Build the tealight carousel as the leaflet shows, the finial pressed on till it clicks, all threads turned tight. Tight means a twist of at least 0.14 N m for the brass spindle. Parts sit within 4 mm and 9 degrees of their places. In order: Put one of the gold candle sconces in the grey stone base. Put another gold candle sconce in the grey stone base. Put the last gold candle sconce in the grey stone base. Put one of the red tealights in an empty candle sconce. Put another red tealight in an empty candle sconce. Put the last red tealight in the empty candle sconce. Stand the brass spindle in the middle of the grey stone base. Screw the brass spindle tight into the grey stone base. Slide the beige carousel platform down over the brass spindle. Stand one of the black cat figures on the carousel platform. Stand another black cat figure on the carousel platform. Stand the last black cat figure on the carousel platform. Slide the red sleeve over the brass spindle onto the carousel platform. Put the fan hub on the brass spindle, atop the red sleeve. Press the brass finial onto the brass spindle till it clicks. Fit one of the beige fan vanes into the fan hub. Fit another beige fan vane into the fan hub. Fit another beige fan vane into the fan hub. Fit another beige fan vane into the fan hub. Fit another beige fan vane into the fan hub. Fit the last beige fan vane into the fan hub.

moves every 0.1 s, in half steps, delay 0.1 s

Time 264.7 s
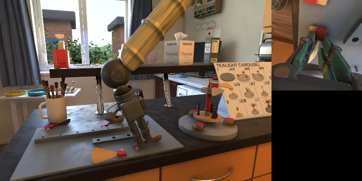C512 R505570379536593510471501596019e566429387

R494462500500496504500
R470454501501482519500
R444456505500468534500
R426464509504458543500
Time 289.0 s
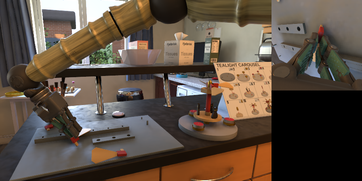C512 R445569386555582514417554514007e521467371

hold
R502478499
R506458500500502500500
R530444505506512504500
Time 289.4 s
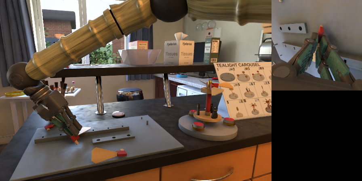C512 R445566386555582514417554514007e521466371

R560444511513524506500e555426526
R588446517518534508500
R606454519521542509500
R612458518523546510500
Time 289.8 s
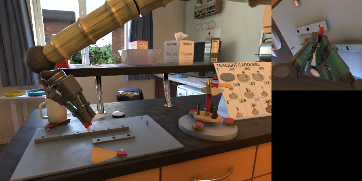C512 R460554389553584513419546536007e533451376

R613458520523546508500
R611458521523546508500
R611458521521546509500e599428517
R613458520521546509500
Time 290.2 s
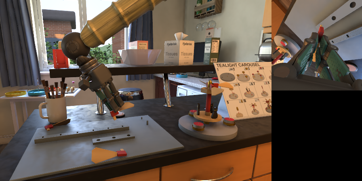C512 R484545393551585511433531568007e555434383

R612458518523546508500
R613460520522548506500
R613458520520548507500
R613458520520546507500
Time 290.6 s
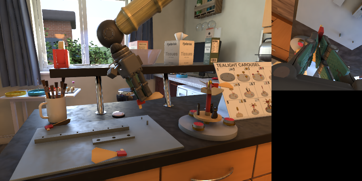C512 R509536398548587508460514591007e578419385

R613458520522546506500
R613458520521548505500e605452478
R612458518519548505500e606456474
R612458518519548505500
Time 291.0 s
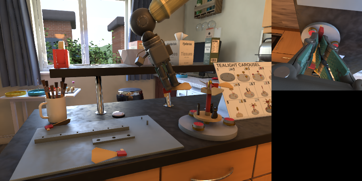C512 R533528402546589506493497600007e602409383

R613458520519548505500
R613458520519548503500
R613460520519548503500
R613460520520548503500
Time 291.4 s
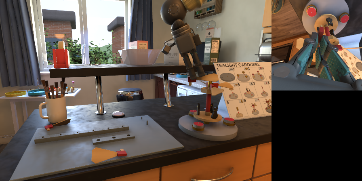C512 R558519407543590503529483594007e627402376

R609466520519548503500
R586500516513538501500
R558536512510526498500
R526546507506512498500
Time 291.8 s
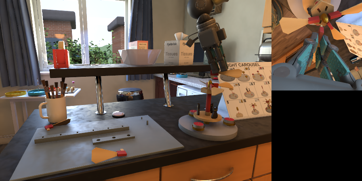C512 R579516410541591501556474579007e648399368

R505538502502504499500
R499522498
R501512497
hold
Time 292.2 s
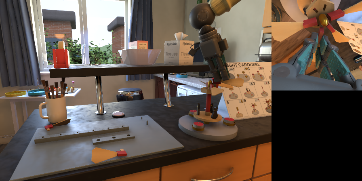C512 R581523411541591501559473576007e647401370

hold
R498498501
hold
hold
hold
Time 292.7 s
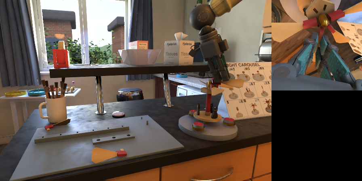C512 R581524411541591501559473576007e648402371

R499502498
R499506496
R499508496
R497508499
R497506497
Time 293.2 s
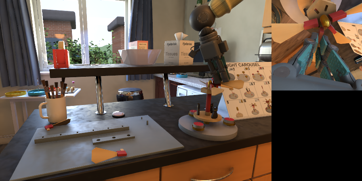C512 R581525410541591501559473576007e647402371

R496504495498500501500
R500502500490500508500
R507502506482500514500
R511504511477500518500
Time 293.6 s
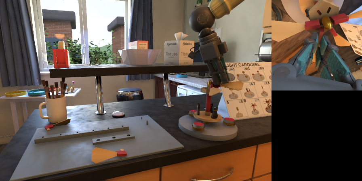C512 R580526410539592498559476577007e649403372

R511506511477500518500
R505504507485500512500
hold
hold
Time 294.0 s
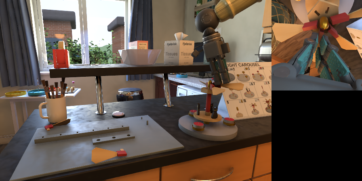C512 R582527413528595484561495579007e661413376

hold
hold
hold
R500504500
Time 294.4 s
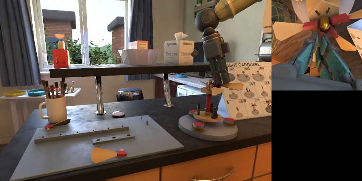C512 R582527412528595484561495579007e661413376

R499506498
R499506496
R499506498500500500510
R500504500500500500505
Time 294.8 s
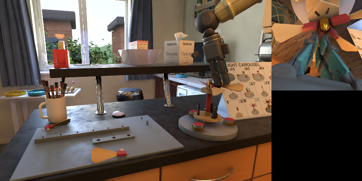C512 R582528412528595484561495579007e660413376

hold
hold
hold
hold
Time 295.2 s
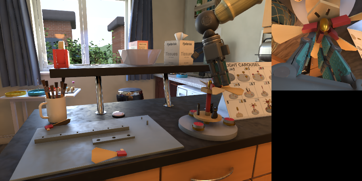C512 R582528412528595484561495579017e660413376

hold
hold
R499496498
R499480496
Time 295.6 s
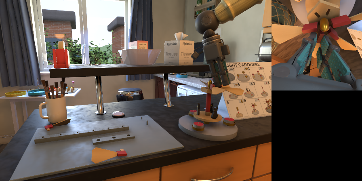C512 R582528412528595484561495579012e660413376

R494464496500498500540
R477458485497486503540
R457466472493470509540
R431500461489452515540
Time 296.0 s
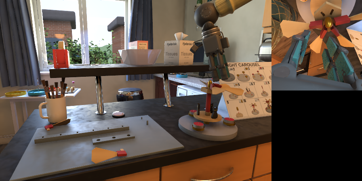C512 R579521410527595485555498583050e661412374

R411532453486436520540
R403546450487430522540
R402548446488430524521
R401546444490428523500
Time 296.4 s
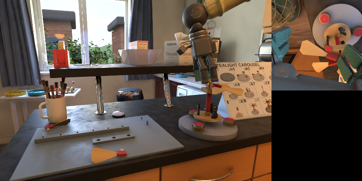C512 R560528400520597487510512599111e655417382

R401546444492428523500
R402546446494428524500
R402548448494428524500
R403548445496428523500
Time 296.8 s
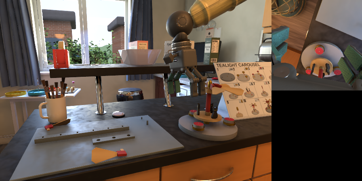C512 R538538389511599489455515588112e641424391

R401546444498428522500e421526529
R399546445501426523500e417526524
R402546446502426523500e416530522
R403546445504426522500e414534521
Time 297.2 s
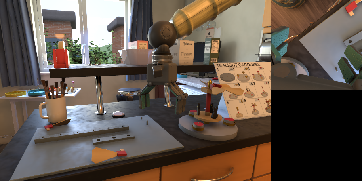C512 R517548377501600491414506550112e622429397

R402546446504428522500e410534516
R404548447505428519500
R407544448509432518500
R420538454509440518500
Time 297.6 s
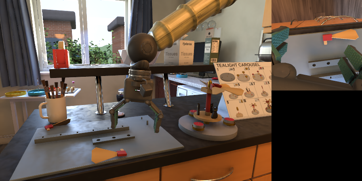C512 R496558366492599493400492498112e602436400

R434530463508452514500
R454520475506466510500
R473514485503480507500
R486506492502490506500
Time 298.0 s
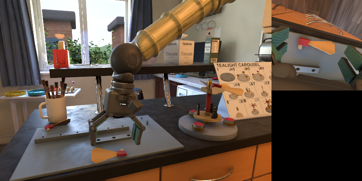C512 R484564359486599494407485466112e587441400

R497502497
hold
hold
R498514501499502498500
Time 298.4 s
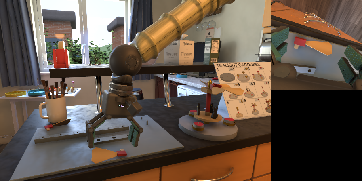C512 R483564358484599494409483463112e586442400

R497530503
R496538501
R496536500502500499500
R497530497
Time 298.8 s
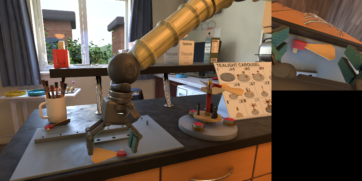C512 R482571359485599494408484464112e583445400

R497520497
R497510499500500500500
hold
hold
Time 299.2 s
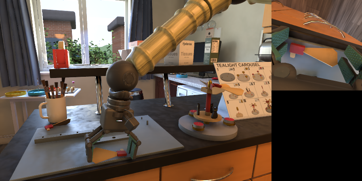C512 R481575359486599494408485464112e580447400

R499500498500500500485
R500500500
hold
hold
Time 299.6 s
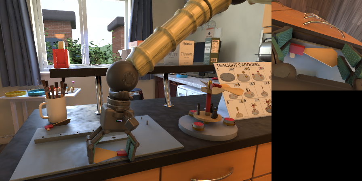C512 R481575359486599494408485464103e580447400

hold
hold
R499482498500500500490
R496464501498504501500
R484458515488520507500
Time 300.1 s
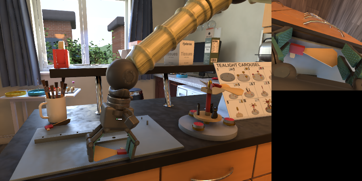C512 R481572359485599494408484464103e580446400

R469462529477540513500
R455474545466554518500
R448486553458560519500
R446492553453562516500
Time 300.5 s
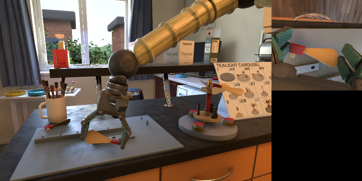C512 R475566364475596485404474493103e589449403

R445492552449562513500
R445492552447560512500
R446494553443556509500
R446496555440552506500
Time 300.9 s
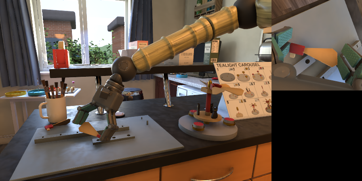C512 R463564376456584467415473546103e597465409

R449498552439548504500
R457508543448540503500e507580508
R467520530460530503500
R480528514477516502500
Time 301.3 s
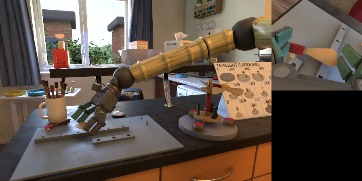C512 R452564387439564453441503580103e600484412

R493530503
R499524498
R501512497500500500510
R499506498
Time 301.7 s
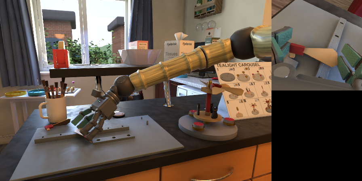C512 R450570389437560452444507583103e599492412

hold
R499500498
R499496498
R499480498
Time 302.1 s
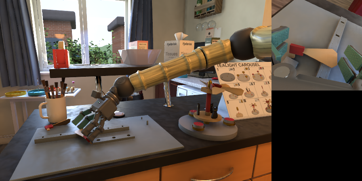C512 R450570389437560452444508583112e599493412

R499464498504498499460
R500452496517492495460
R499450492534482493460
R496466489549470489460
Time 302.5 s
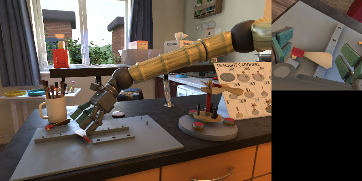C512 R450562388440566455441501581091e599486412

R495488487558460484468e430394474
R493498488559456481500e418398466
R494500490558452477500e413410459
R497502488554448474500e410426456
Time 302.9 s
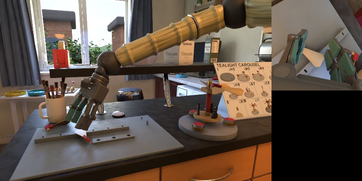C512 R449560386459587471419480555050e586465407

R496502489551448471500e408432450
R496502489547446467500e403442445
R496502489544444464500e402454442
R496502489539444461500e401466440
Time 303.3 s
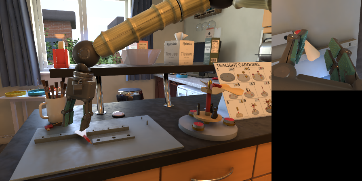C512 R449560384487599494401488511050e567451397

R498500490534444456500
R497500488529444454500
R496502489526446451500
R496502489520450453500
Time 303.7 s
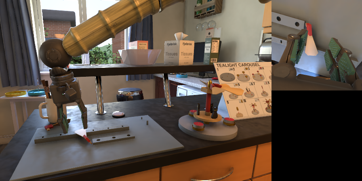C512 R448560382516597518407520469050e547446385

R496500489516458457500
R499500492510470466500
R500500494506482478500
R499500498504492488500
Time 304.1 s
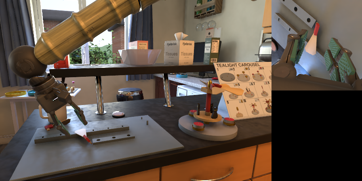C512 R447559380534588533428547449050e532447373

R500500500
hold
hold
R504510505507500497466
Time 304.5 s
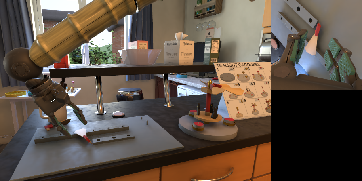C512 R447559380537586535431550448050e529448371

R510522509512500493500
R513534512510500492500
R517536515507500495500
R518530512
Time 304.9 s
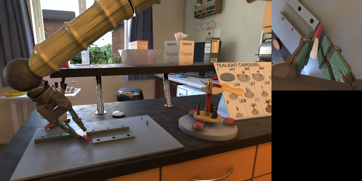C512 R450565383540582541433557452016e527450370

R514520508502500499500
hold
hold
R499500498500500500484
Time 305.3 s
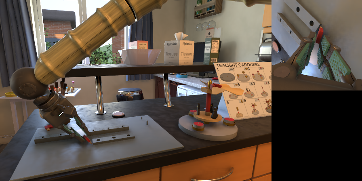C512 R452569384541581542434558453016e526452371

R500500500
hold
hold
hold
hold
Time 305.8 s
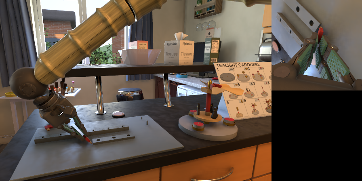C512 R452569384541581542434558453007e526452371

R502480499
R504460500501504504500e511468496
R521448505508522514500
R542446509515544528500
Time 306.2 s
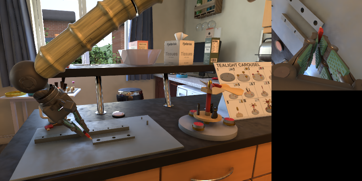C512 R453563384540582542431557456007e528449370

R560454515522560539500
R569466518524570544500
R571472517522576545500
R571472517520578546500e578438517
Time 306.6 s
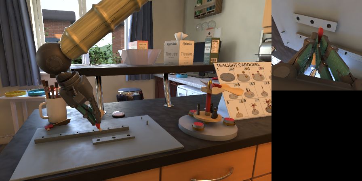C512 R466554388533586539406535503007e541435374

R571472517518580547500e577438511
R572472519518580545500
R571472517516582541500
R571472517514582542500
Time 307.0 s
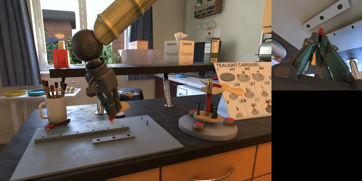C512 R482548392525590535420499560007e559421377

R572472519512582541500
R572472519510582541500
R571472517509584539500e585454492
R571472517506584538500e583456487
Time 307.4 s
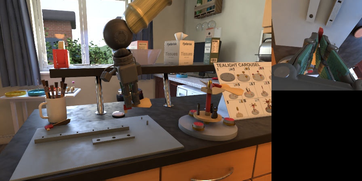C512 R498543396516594530475474593007e578411378

R571472517504586537500e586460488
R571470517501586536500e587464487
R571472517500586534500e588466483
R571472517498586533500e586470479
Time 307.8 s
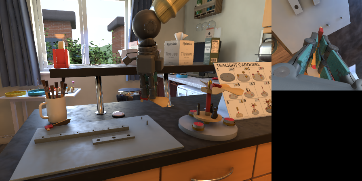C512 R513536400507596526544474586007e597402375

R571472517495586532500e587470476
R571470517495586532500
R572472519493586531500
R572472519490588530500
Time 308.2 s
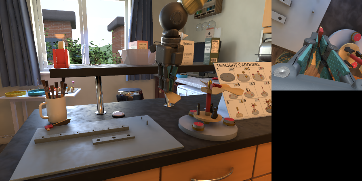C512 R529530404498598521591493540007e616395370

R572472519488588529500
R571472517487586527500
R571472517484586526500
R567472517483584524500e563482458
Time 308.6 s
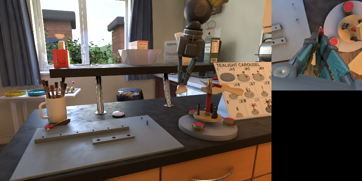C512 R545524408489598516595515474007e635392363

R550480513488562518500e542486464
R533488508491540510500e525492477
R522490506492530507500
R521490505492528507500e488476470
